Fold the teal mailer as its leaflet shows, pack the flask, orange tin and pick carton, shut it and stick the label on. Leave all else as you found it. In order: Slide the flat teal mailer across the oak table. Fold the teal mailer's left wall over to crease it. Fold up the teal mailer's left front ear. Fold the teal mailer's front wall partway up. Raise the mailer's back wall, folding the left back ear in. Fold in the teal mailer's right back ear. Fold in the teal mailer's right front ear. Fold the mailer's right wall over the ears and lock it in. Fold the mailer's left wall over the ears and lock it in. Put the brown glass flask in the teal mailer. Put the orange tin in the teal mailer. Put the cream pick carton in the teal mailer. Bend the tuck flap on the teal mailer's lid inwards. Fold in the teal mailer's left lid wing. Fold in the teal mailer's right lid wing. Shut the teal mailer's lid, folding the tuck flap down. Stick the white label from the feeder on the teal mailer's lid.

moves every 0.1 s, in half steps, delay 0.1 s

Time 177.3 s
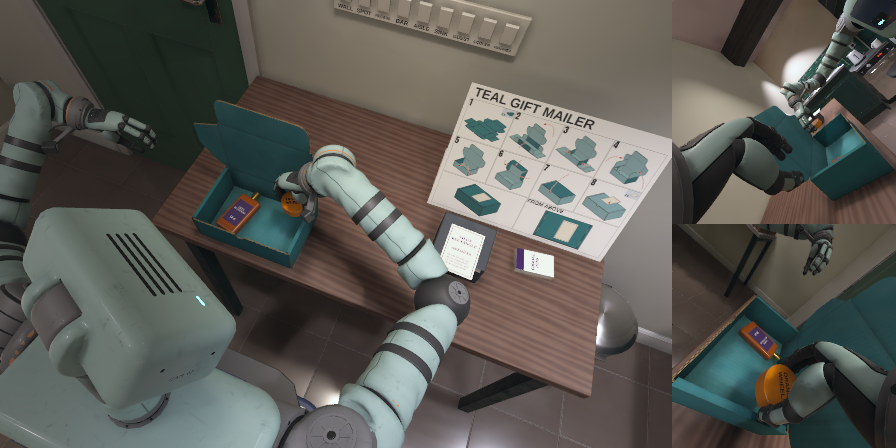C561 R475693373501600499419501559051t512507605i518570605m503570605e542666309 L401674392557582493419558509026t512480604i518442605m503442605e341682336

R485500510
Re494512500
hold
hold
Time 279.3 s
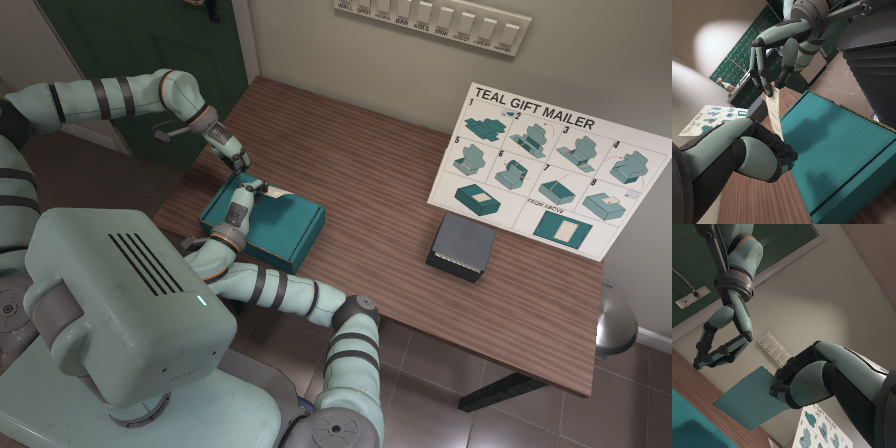C561 R464675365534558574525419553000t513534603i519542605m504544604e511696305 L447687386507600496410508543000t512460601i520455606m504457605e368627360

R498536490502510507500 L534512485501500499500
R495534485502506504500t503509497i498491496 L534510485501498499500
R492532479500504503500 L535510484
R490532476e495516485 L535512484
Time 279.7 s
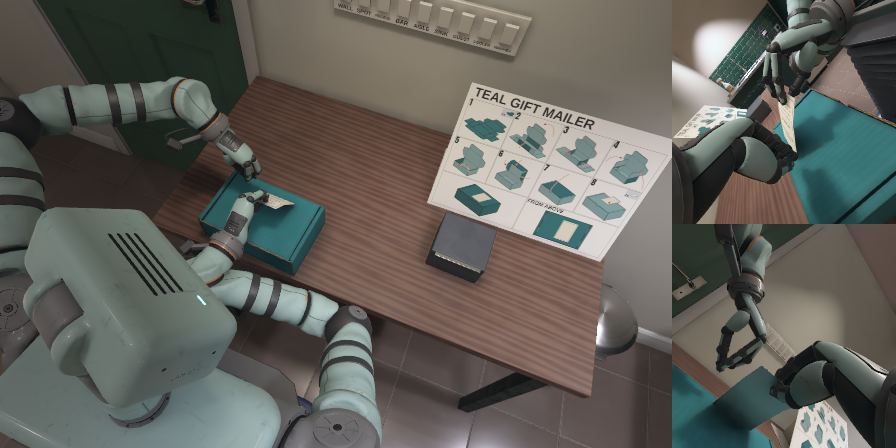C561 R463684363536559572531420550000t513534603i519541605m504544604e507701300 L455690384508600496410509543000t512460601i520455606m504458604e372628362

R491532478497500503500 L541512481m499499501
R494534480494500503500 L545512476
R495534485492500503500 L546512475
R495534487492500503500 L543514475m500499500
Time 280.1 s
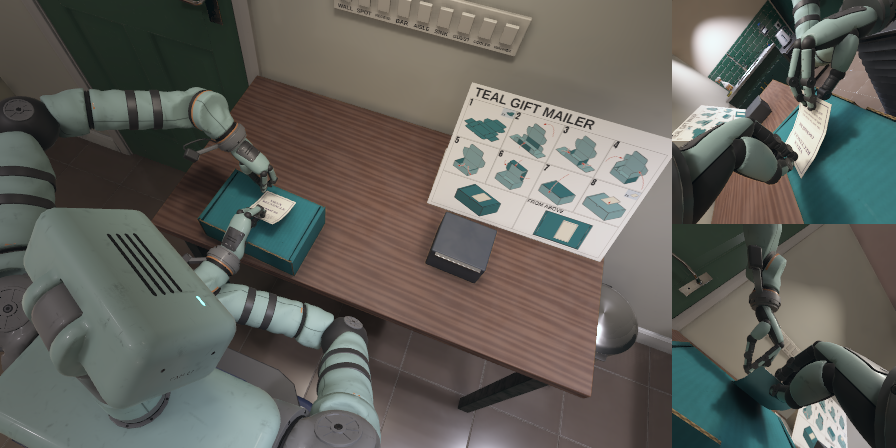C561 R461691359536561570533421552000t514534604i519541605m504544604e507704297 L462693380508600496410509543000t512460601i520455606m503457605e377629363

R498520493 L529518481i500501499
R501504496499500501500 L514520488
R500498497 L506520494
Rt502508498i498493497m500497499 L503520497
